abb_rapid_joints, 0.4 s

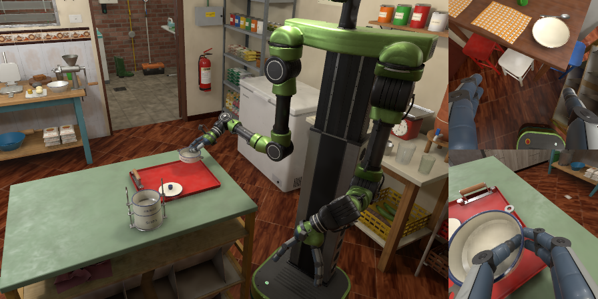R joints 91 -10 112 -117 94 -143, 243 -623 973, 52 -60 -60, -76 -65 0, 0, tips 0 -7 144, 12 6 145, -12 7 146. L joints 7 3 112 41 -88 78, 586 206 1001, 56 5 -82, 0 -100 -6, 126, tips 0 75 145, 12 -74 147, -12 -74 147. Torso joints 710. Base. Camera 1281 497 1814, -66 -57 -48, -66 75 2
T_ROB_R: MoveAbsJ [91.5,-10.3,112.0,-117.4,94.2,-143.2], vmax, fine, tool0;
T_ROB_R: g_MoveTo 0.0;
T_ROB_R: Set_thumb [0.0,-7.3,144.0];
T_ROB_R: Set_index [11.5,5.8,145.3];
T_ROB_R: Set_middle [-11.5,6.8,146.1];
T_ROB_L: MoveAbsJ [6.9,2.7,112.3,40.8,-87.6,77.9], vmax, fine, tool0;
T_ROB_L: g_MoveTo 126.1;
T_ROB_L: Set_thumb [0.0,75.2,145.4];
T_ROB_L: Set_index [11.5,-74.1,146.5];
T_ROB_L: Set_middle [-11.5,-74.1,146.5];
Set_torso [710.2];
Set_base [0.0,0.0,0.0];

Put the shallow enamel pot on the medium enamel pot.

T_ROB_R: MoveAbsJ [80.2,-7.5,117.6,-116.7,96.6,-134.5], vmax, fine, tool0;
T_ROB_R: Set_thumb [0.0,19.1,126.5];
T_ROB_R: Set_index [11.5,-14.6,133.8];
T_ROB_R: Set_middle [-11.5,-17.0,133.2];
Set_base [0.0,0.1,0.0];
